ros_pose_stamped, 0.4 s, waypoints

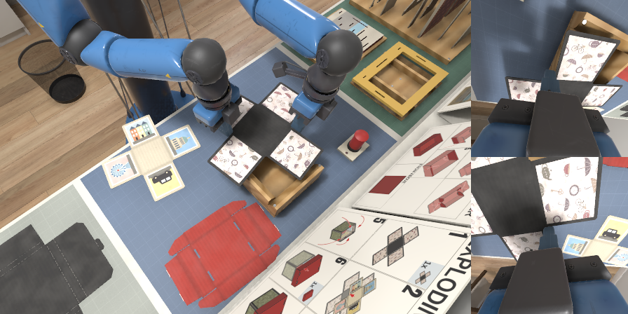R 459 -46 95, 6 10 -99, 17 -98 -9, 0. L 566 91 96, -8 -10 -99, 16 -98 9, 0. Base. Camera 759 -272 694, -34 29 -89, 66 75 -1
right_pose: {position: {x: 0.4594, y: -0.0459, z: 0.0952}, orientation: {x: -0.995, y: -0.083, z: -0.037, w: 0.049}}
right_gripper: {position: 0.0000}
left_pose: {position: {x: 0.5656, y: 0.0911, z: 0.0955}, orientation: {x: 0.995, y: 0.079, z: -0.045, w: 0.047}}
left_gripper: {position: 0.0000}
base: {forward: 0.0000, left: 0.0000, turn_left: 0.000}

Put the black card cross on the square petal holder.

right_pose: {position: {x: 0.5209, y: -0.0588, z: 0.0956}, orientation: {x: -0.998, y: -0.011, z: -0.041, w: 0.040}}
left_pose: {position: {x: 0.6427, y: 0.0584, z: 0.0949}, orientation: {x: 0.998, y: 0.010, z: -0.040, w: 0.041}}
base: {forward: 0.0001, left: 0.0002, turn_left: 0.001}
